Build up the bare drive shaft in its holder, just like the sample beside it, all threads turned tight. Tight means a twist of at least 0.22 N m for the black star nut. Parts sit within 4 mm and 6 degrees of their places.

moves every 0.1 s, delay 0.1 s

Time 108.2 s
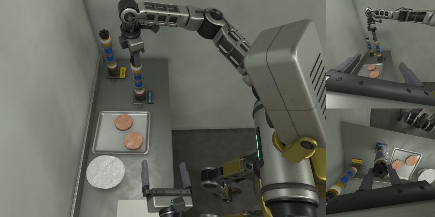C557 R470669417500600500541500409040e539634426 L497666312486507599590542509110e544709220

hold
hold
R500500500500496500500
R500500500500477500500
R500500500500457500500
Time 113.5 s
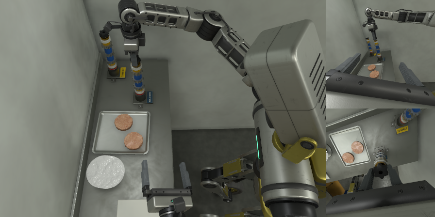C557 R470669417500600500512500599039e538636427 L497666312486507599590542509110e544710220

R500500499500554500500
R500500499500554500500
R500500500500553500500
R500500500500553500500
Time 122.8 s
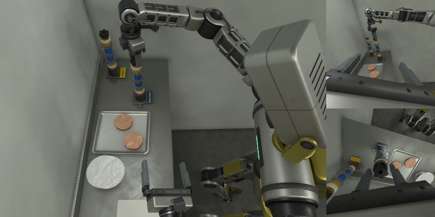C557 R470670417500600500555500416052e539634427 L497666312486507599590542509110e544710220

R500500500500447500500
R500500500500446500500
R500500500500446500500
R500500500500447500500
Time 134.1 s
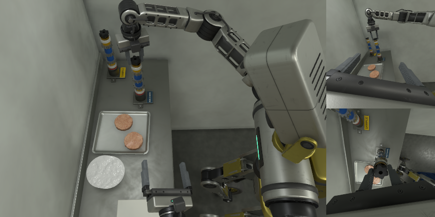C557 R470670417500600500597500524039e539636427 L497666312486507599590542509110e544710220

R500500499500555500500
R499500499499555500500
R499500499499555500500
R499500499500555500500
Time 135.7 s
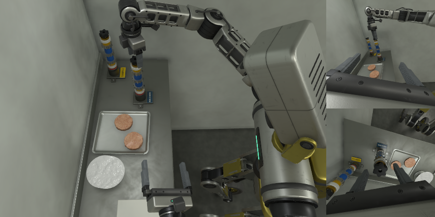C557 R470668417500600500548500412070e539634426 L497666312486507599590542509110e544710220

R526479490e522481508
R528489490e523488511
R526496491e521493511
R524500490e522489508
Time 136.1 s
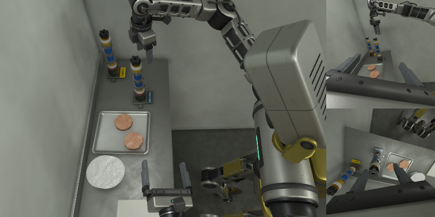C557 R481659412499600500548501412070e547626429 L497666312487507599590542509110e544710220

R524500490e527475501
R528500489e533464495
R528501489e532467493
R518501494e519482495
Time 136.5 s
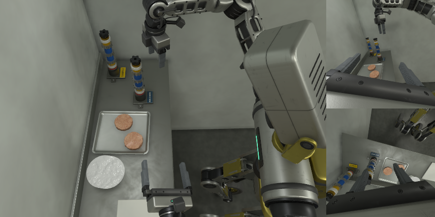C557 R493659408499600500548501412070e559616430 L497666312487507599590542509110e544710220

hold
hold
hold
hold
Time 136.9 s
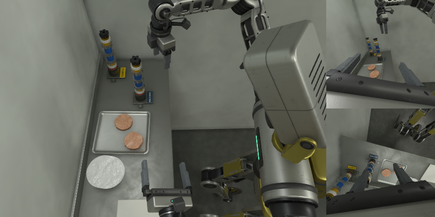C557 R496659407500600500548500412070e564611429 L497666312487507599590542509110e544710220

hold
hold
hold
hold
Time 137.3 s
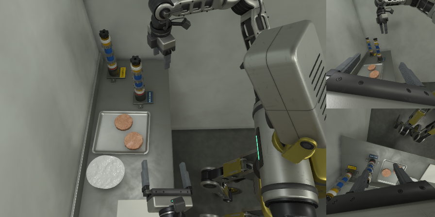C557 R496659407500600500548500412070e564611429 L497666312486507599590542509110e544710220

hold
hold
hold
hold
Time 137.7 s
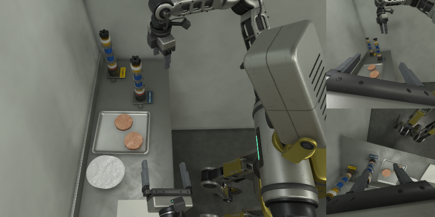C557 R496659407500600500548500412070e564611429 L497666312486507599590542509110e544710220

done
